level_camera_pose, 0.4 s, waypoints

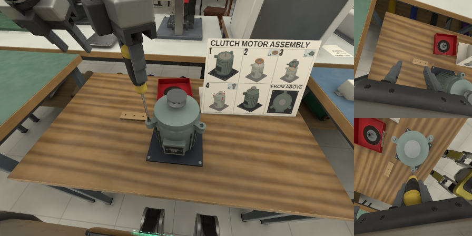R -80 157 246, 0 100 0, 59 0 -81, 29. L -272 171 384, 3 91 40, 100 0 -8, 56. Base. Head 6 51. Camera 489, 0 78 63, 100 0 0
R480539311500600500559500419029 L432543346503591540600500492056 B500500500 E500500

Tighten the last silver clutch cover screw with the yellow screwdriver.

R480538311500600500599500489000
